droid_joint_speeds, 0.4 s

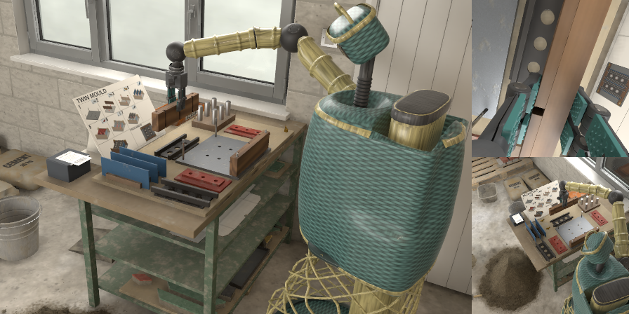R joints 119 19 55 72 -56 -78 -60, 899 -78 943, 0 0 -100, 98 19 0, 32. Torso joints 486. Base. Camera -482 1338 1654, 54 -72 -43, -79 -61 5

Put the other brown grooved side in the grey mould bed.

[0.25, 0.28, -0.05, 0.68, -0.06, 0.13, 0.30, 1.00, -0.001, 0.000, 0.000, 0.000]
